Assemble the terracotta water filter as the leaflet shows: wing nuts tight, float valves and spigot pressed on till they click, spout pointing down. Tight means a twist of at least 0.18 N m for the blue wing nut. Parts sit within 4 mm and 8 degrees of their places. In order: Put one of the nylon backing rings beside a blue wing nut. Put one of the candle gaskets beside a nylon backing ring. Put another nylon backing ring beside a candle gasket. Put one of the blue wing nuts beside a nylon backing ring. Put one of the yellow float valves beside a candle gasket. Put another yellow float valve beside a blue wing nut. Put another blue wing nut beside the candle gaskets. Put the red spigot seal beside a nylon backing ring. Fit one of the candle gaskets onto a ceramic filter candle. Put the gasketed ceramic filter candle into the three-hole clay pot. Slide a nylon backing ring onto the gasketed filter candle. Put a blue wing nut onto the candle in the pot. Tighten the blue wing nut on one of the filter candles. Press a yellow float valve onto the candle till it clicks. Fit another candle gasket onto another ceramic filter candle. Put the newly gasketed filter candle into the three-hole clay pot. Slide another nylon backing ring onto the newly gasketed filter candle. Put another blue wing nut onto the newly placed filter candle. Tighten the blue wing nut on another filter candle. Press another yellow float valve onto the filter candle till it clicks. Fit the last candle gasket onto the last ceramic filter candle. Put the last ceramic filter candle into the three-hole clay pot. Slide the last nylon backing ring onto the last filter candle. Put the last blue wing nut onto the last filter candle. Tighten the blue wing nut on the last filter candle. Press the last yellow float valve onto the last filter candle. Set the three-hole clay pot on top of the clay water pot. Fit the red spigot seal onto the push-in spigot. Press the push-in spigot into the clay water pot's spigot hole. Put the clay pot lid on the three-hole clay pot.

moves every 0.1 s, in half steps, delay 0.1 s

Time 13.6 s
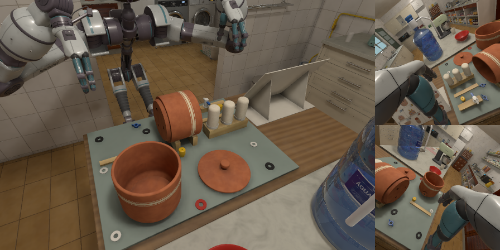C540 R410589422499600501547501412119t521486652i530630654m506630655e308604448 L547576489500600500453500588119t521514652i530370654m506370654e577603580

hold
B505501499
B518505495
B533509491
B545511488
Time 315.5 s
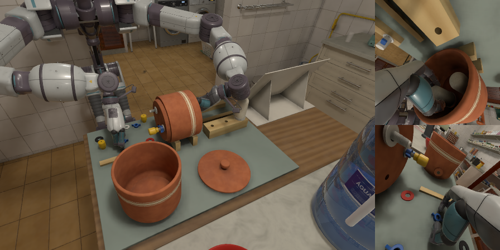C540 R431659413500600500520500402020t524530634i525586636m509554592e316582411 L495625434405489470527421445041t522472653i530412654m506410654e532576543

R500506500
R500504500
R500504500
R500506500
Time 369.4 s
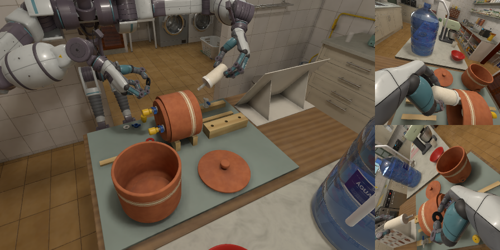C540 R465597431585531543522554419016t524532634i526581635m509555581e302596416 L536589449435569469440479577041t521472653i530412654m505410654e534557599

R558494512522504468500 L458506504471514528500
R559502515520504472500 L456508504473514529500
R558502514516504476500e547562522 L459510503474514527500
R550504517511504485500e546542515 L466510502479512521500
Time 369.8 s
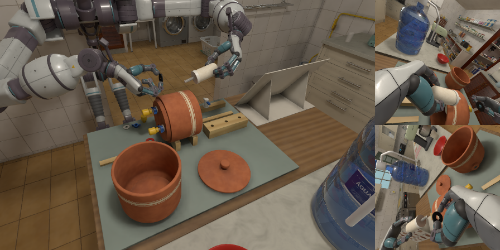C540 R477594433590506544532560427016t524532634i526581635m509555581e310608419 L526589450421550465452485586041t521472653i530412654m505410654e533561604

R539502516 L476506500486508516500
R521502512 L487504500493504510500
R507500503
hold
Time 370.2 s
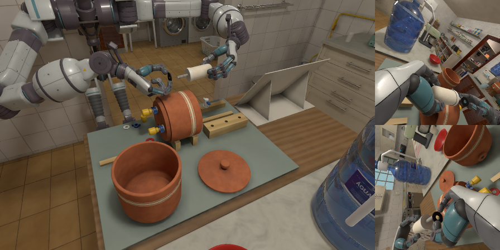C540 R484595436590501543533561428016t524532634i526581635m509555581e318614421 L522590450415539465458488590041t521472653i530412654m505410654e533563604

hold
hold
R502500501501500498500 L500500500
R504502500
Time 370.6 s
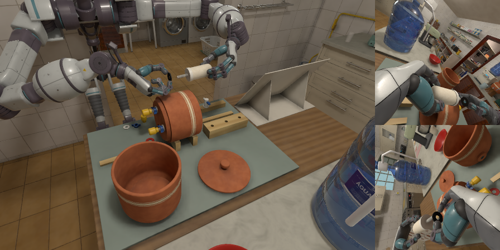C540 R484594436590501543533561428016t524532634i526581635m509555581e318614421 L522590450415539465458488590041t521472653i530412654m505410654e533563604

R506502501502502496500
R509502500503502495500
R511502501503502495500
R512502499502502496500
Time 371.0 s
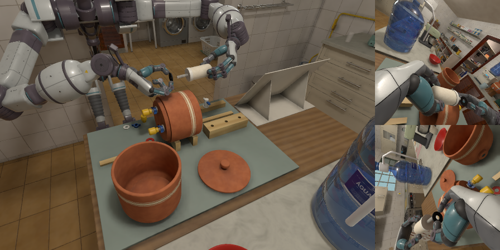C540 R486595436591498542535561429016t524532634i526581635m509555581e319616422 L522590450415539465458488590041t521472653i530412654m505410654e533563604

R513502502502502496500
R513502502503504495500
R511502501503504495500
R509500500503502495500
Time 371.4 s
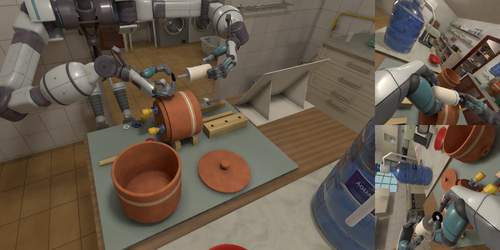C540 R488595436591494540535561429016t524532634i526581635m509555581e322619424 L522590450415539465458488590041t521472653i530412654m505410654e533563604

R511498501503502495500
R510502502
R507502503
R505500503
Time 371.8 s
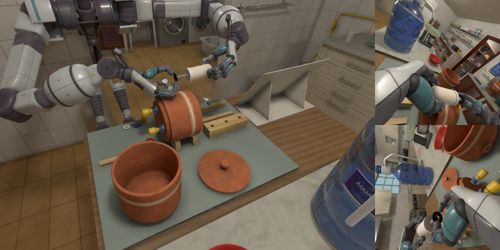C540 R490595436592491539536561429016t524532634i526581635m509555581e324623426 L522590450415539465458488590041t521472653i530412654m505410654e533563604

R505498503
R505500503 Lt504473493i500517496
R507500503e506494496
R509500504e508494497
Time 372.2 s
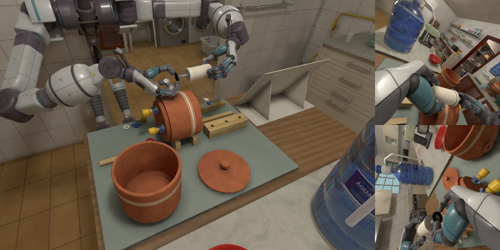C540 R491595437592491539536561429016t524532634i526581635m509555581e326623426 L522590450415539465458488590041t521472653i530412654m505410654e533563604

R511498505
R511498505
R511498505
R511498505
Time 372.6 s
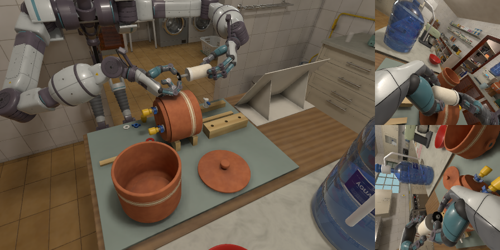C540 R494595438592491539536561429016t524532634i526581635m509555581e328622426 L522590450415539465458488590041t522472653i530412654m505410654e533563604

R511500505
R511500505
R511500505
R511498505
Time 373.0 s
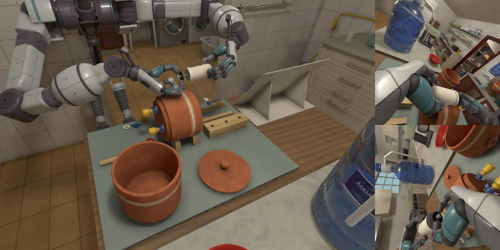C540 R496595439592491539536561429016t524532634i526581635m509555581e330623426 L522590450415539465458488590041t522472653i530412654m505410654e533563604

R511498505
R507498503
hold
hold
